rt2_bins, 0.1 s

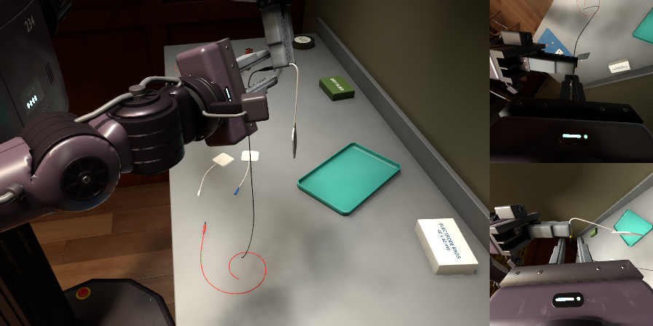R 516 -139 387, 56 82 -10, 29 -30 -91, 24. L 541 -144 406, 16 -46 -87, 61 74 -28, 4. Camera 502 -642 636, -2 78 -63, 100 1 -2

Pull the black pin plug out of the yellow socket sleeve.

0 128 128 128 128 128 128 255 128 128 128 128 128 128 255
